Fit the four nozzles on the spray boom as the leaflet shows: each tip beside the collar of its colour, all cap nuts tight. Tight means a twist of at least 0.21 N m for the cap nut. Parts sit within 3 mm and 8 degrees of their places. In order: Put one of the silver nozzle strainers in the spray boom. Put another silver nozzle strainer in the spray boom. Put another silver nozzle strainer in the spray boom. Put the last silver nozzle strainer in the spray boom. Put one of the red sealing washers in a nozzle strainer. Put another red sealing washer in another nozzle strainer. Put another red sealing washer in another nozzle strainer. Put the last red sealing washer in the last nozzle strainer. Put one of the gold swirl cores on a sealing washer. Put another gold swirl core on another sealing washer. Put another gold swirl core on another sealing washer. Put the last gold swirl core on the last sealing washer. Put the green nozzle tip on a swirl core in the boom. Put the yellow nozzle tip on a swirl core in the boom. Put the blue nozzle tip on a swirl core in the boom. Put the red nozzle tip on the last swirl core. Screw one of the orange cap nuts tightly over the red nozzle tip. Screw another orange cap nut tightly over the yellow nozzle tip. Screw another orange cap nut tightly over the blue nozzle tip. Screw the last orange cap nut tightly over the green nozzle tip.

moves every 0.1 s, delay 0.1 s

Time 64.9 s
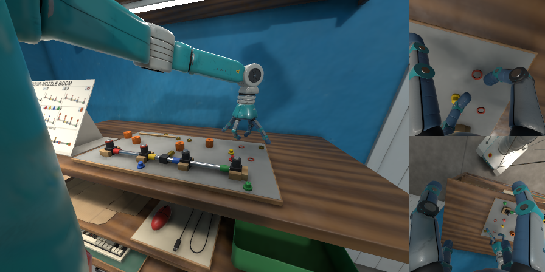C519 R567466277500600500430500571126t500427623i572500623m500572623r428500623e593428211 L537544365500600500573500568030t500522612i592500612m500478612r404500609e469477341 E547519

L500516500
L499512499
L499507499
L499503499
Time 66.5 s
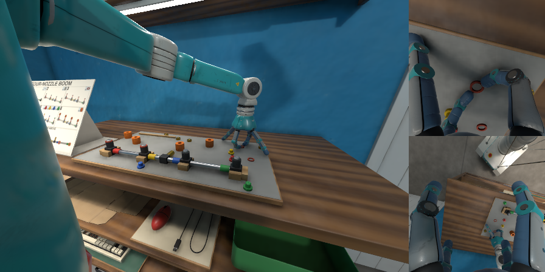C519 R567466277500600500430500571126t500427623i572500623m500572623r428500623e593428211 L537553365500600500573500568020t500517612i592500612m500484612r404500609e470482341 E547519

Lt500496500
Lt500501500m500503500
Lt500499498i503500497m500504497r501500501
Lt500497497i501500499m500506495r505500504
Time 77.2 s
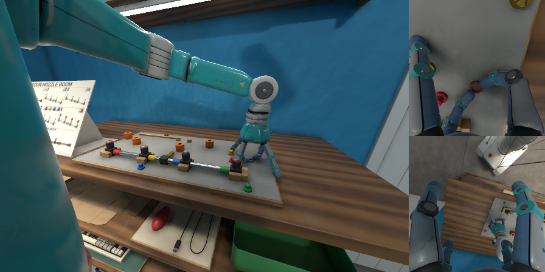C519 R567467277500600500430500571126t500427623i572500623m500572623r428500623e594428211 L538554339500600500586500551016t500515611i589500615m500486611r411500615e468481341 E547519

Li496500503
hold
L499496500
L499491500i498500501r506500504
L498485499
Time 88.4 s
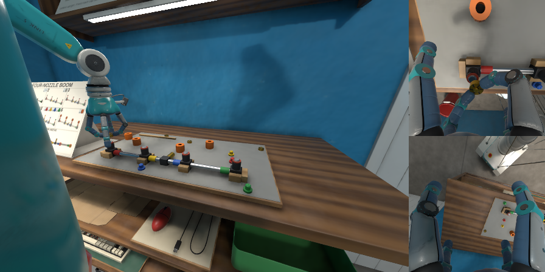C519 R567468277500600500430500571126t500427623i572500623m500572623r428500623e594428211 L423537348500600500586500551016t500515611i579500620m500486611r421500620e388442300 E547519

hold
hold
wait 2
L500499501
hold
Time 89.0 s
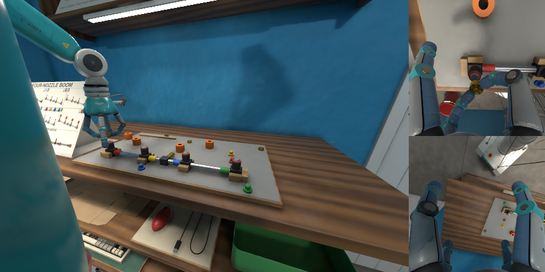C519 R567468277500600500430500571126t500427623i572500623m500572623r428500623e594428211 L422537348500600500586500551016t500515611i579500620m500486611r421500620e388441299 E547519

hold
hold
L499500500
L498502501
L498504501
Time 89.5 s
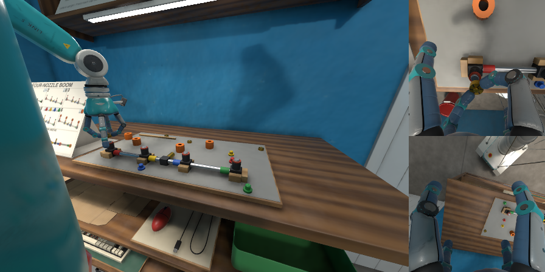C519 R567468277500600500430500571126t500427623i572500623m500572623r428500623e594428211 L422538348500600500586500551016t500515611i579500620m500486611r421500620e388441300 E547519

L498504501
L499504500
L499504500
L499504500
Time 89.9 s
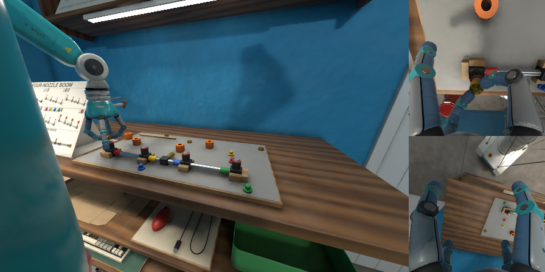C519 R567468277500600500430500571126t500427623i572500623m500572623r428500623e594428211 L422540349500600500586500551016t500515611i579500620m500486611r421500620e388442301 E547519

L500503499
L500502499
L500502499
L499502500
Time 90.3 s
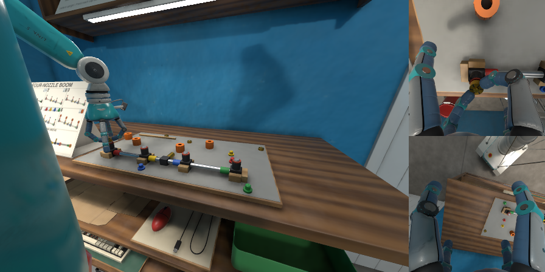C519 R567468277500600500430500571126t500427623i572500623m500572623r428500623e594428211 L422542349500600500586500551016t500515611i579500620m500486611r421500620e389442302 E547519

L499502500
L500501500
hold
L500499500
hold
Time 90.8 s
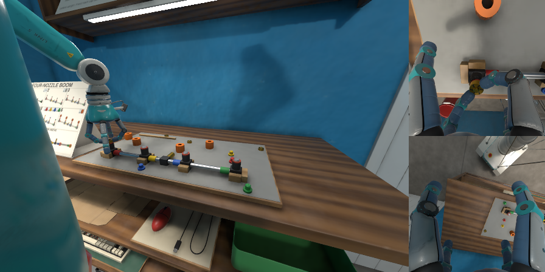C519 R567468277500600500430500571126t500427623i572500623m500572623r428500623e594428211 L422542349500600500586500551016t500515611i579500620m500486611r421500620e389443303 E547519

hold
hold
hold
hold
hold
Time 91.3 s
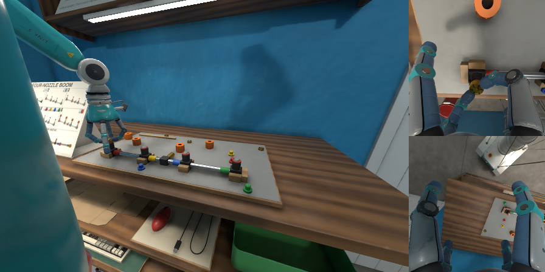C519 R567468277500600500430500571126t500427623i572500623m500572623r428500623e594428211 L422542349500600500586500551015t500515611i579500620m500486611r421500620e389443303 E547519

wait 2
Lt500497499
Lt500499500m500502499
Lt500501500m500499500
Lt500502499m500498500
Lt500503499m500496500
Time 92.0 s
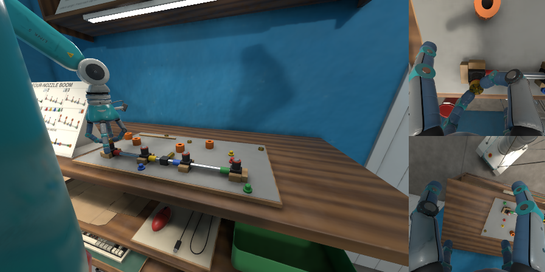C519 R567468277500600500430500571126t500427623i572500623m500572623r428500623e594428211 L422542349500600500586500551016t500516611i579500620m500486611r421500620e389443303 E547519

Lt500504500m500495500
Lt500504500i507500496m500494500r493500496
Li511500493r489500493
Lt500502500i513500492r487500492
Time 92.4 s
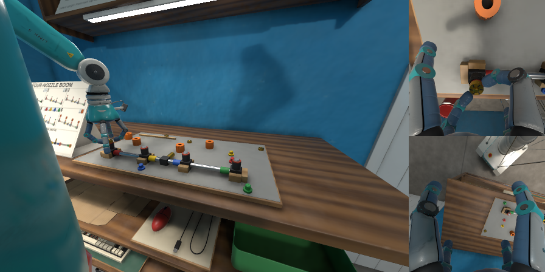C519 R567468277500600500430500571126t500427623i572500623m500572623r428500623e594428211 L422542349500600500586500551025t500520611i580500620m500481611r420500620e389443303 E547519

Li511500492r490500493
L500498499i508500494r493500494
L500492499
L500485500i503500497r497500497
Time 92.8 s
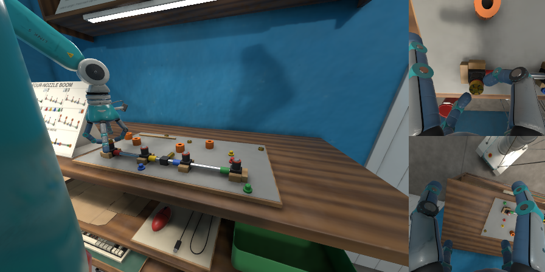C519 R567468277500600500430500571126t500427623i572500623m500572623r428500623e594428211 L422542349500600500586500551029t500521611i593500612m500479611r407500611e389443303 E547519

L504483506i503500497
L510486515r497500497
L517492526500504500500i502500498
L523496536500509500500
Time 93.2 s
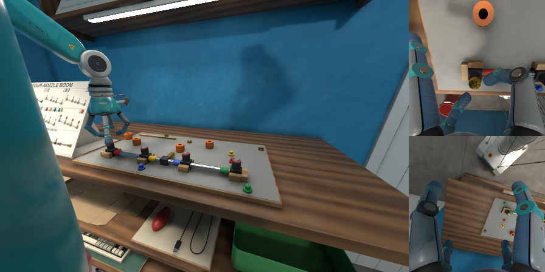C519 R567468277500600500430500571126t500427623i572500623m500572623r428500623e594428211 L424537352500600500586500551029t500522611i594500611m500479611r408500612e389442302 E547519

L527499540500515500500
L527499540500518500500i502500498
L527499540500520500500
L527499540500520500500
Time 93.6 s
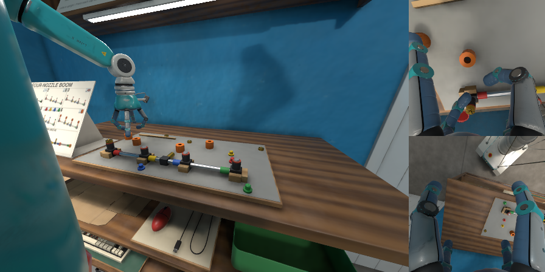C519 R567468277500600500430500571126t500427623i572500623m500572623r428500623e594428211 L434536368500600500594500533029t500522611i593500611m500479611r409500613e395450316 E547519

L527500540501520500500i502500498
L526501540501520500500
L526505538500521501500i502500498
L525511536500520501500i502500498e537522523
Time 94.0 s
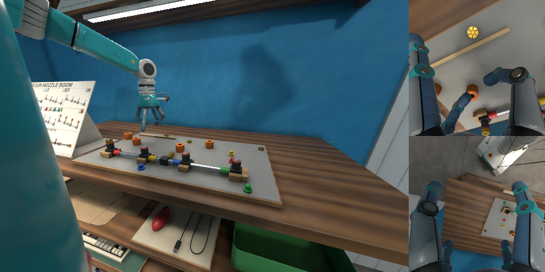C519 R567468277500600500430500571126t500427623i572500623m500572623r428500623e594428211 L446536386501600500600499504029t500522611i592500612m500479611r409500613e406461329 E547519

L518517527501518500500i502500498
L511519517501514500500
L503514507501508500500
Li504500497
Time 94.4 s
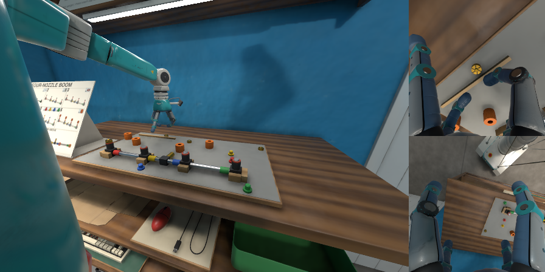C519 R567468277500600500430500571126t500427623i572500623m500572623r428500623e594428210 L454543398500600499597500478029t500522611i590500614m500479611r409500613e419469337 E547519

hold
L499498499500500500500
Li503500497
L500499500i503500497
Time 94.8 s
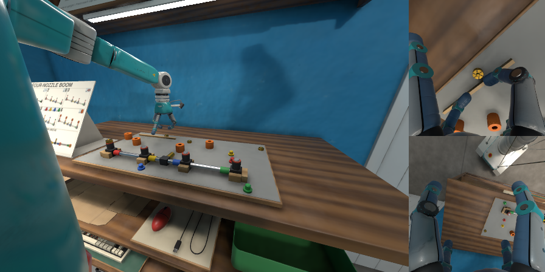C519 R567468277500600500430500571126t500427623i572500623m500572623r428500623e594428211 L454545399500600500597500475029t500522611i593500612m500479611r409500613e420470338 E547519

L501505499i503500497
L502512499i502500498
L501517499
L500517499
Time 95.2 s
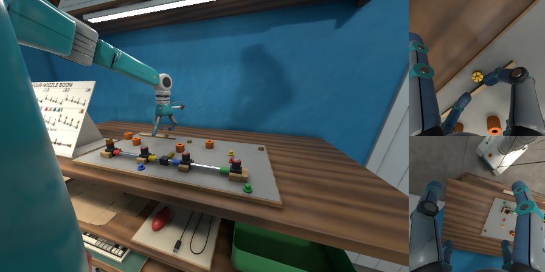C519 R567468277500600500430500571126t500427623i572500623m500572623r428500623e594428211 L455548399500600500597500475029t500522611i593500612m500479611r409500613e420472338 E547519

L499513499i502500498
L499509499i502500498
L500504499i502500498
hold
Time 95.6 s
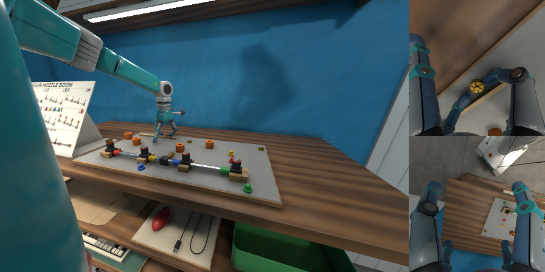C519 R567468277500600500430500571126t500427623i572500623m500572623r428500623e594428211 L455554399500600500597500475029t500522611i591500613m500479611r409500613e422475339 E547519

hold
Lt500498500i506500495m500502500r495500496
Lt500495500m500505500
hold
Lt500496500m500505500
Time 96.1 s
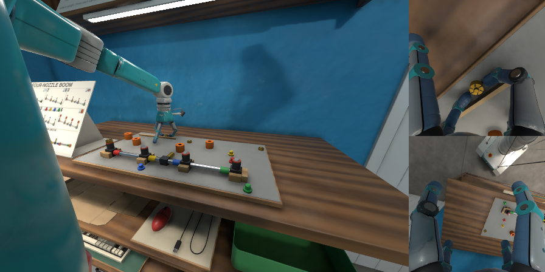C519 R567468277500600500430500571126t500427623i572500623m500572623r428500623e594428211 L455555398500600500597500475026t500520611i593500612m500480611r406500611e422475339 E547519

Lt500497500m500505500
L499499500t500497500m500505500
Lt500496500m500503500
Lt500499499m500503498
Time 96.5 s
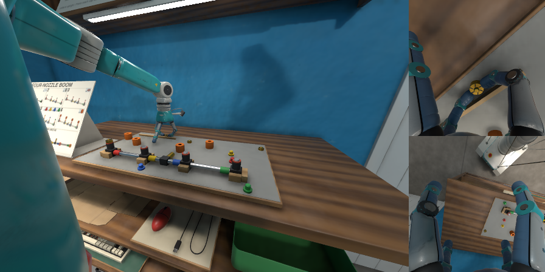C519 R567468277500600500430500571126t500427623i572500623m500572623r428500623e594428211 L455554399500600500597500475017t500516611i596500609m500485612r404500609e422475339 E547519

Lt500498498i497500502m500505496r503500502
L500493499i495500504r505500505
L500486499t500496498i494500505m500507497r507500505
L500477495i495500504m500506497r505500504
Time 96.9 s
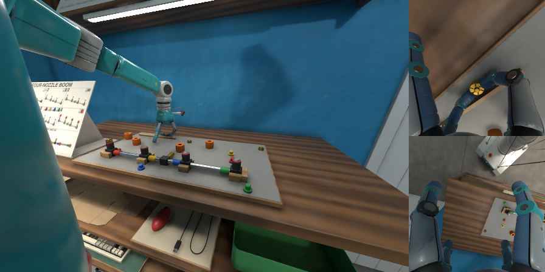C519 R567468277500600500430500571126t500427623i572500623m500572623r428500623e594428211 L455553399500600500597500475016t500516611i593500612m500486611r408500612e422475339 E547519

L499472488i495500504r504500503
L498472476i495500504m500505497r506500504
L499475464i495500503r503500502
L499480455
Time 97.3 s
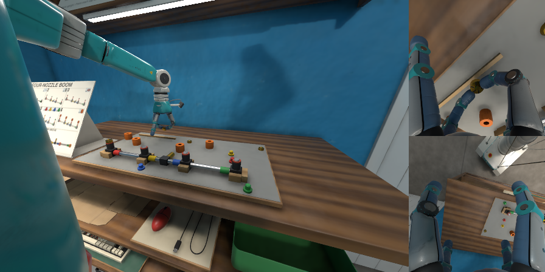C519 R567468277500600500430500571126t500427623i572500623m500572623r428500623e594428211 L455542391500600500597500475015t500515611i588500616m500487611r414500617e416468336 E547519

L499487452t500496497i499500500r502500501
L498492450i497500501
L498495450i496500502
L499497449i495500503r503500501
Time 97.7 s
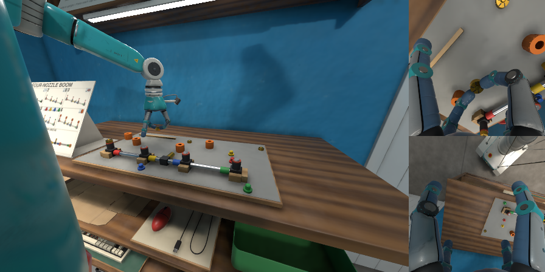C519 R567468277500600500430500571126t500427623i572500623m500572623r428500623e594428211 L455537371500600501597501475015t500515611i583500618m500486611r417500618e404458327 E547519

L499498449499500499500
L499499450r503500502
L499499452
L499499459
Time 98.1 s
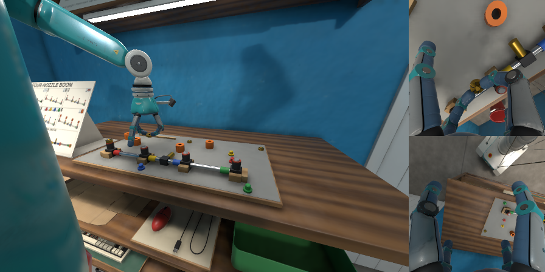C519 R567468277500600500430500571126t500427623i572500623m500572623r428500623e594428211 L455537349500600500597500475015t500515611i580500620m500486611r419500619e397452319 E547519

L499498468
L500499481
L500499492
Lm500505498r499500499
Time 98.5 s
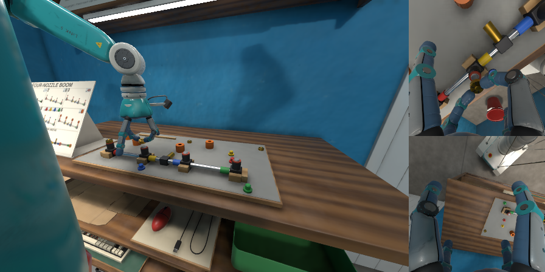C519 R567468277500600500430500571126t500427623i572500623m500572623r428500623e594428211 L455537338500600500597500475015t500515611i579500620m500486611r420500620e395449315 E547519

hold
hold
L499500501r501500500
L499502503
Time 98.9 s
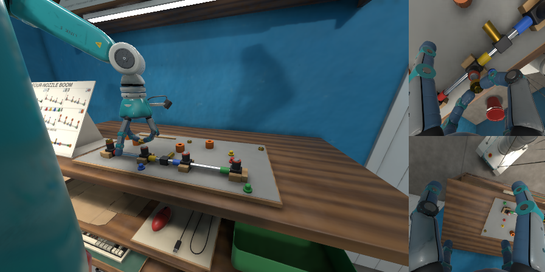C519 R567468277500600500430500571126t500427623i572500623m500572623r428500623e594428211 L455537338500600500597500475015t500515611i579500620m500486612r419500619e394449314 E547519

L499504503
L500504502
L500504500
L500503500
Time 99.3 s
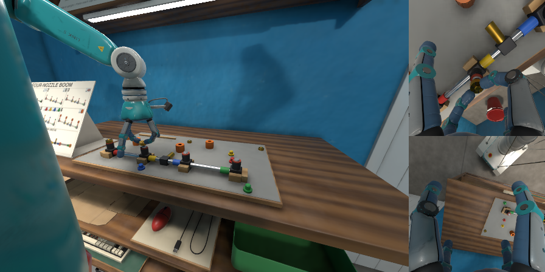C519 R567468277500600500430500571126t500427623i572500623m500572623r428500623e594428211 L455539339500600500597500475015t500515611i579500620m500486612r421500620e395450315 E547519

L499503500
L499502499
L499502499
L499499500
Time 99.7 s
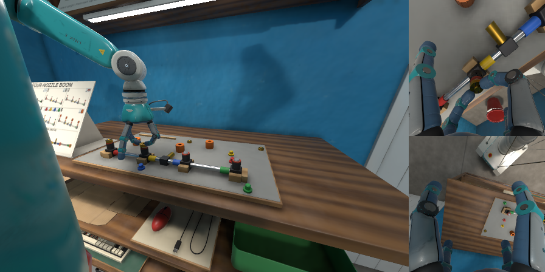C519 R567468277500600500430500571126t500427623i572500623m500572623r428500623e594428211 L455540339500600500597500475015t500515611i579500620m500486612r421500620e395450316 E547519

hold
L500498500
hold
hold
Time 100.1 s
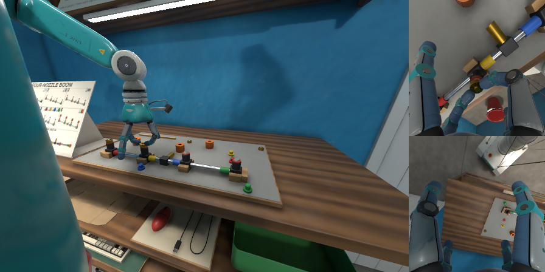C519 R567468277500600500430500571126t500427623i572500623m500572623r428500623e594428211 L455540339500600500597500475015t500515611i579500620m500486612r421500620e395450316 E547519

hold
L499498499
L499496499
L499491497
L499487495
L499490495
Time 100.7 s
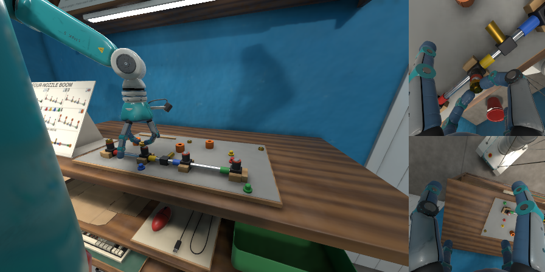C519 R567468277500600500430500571126t500427623i572500623m500572623r428500623e594428211 L454539339500600500597500475015t500515611i579500620m500486612r421500620e395450315 E547519

hold
hold
hold
L500500501t500497498m500506496
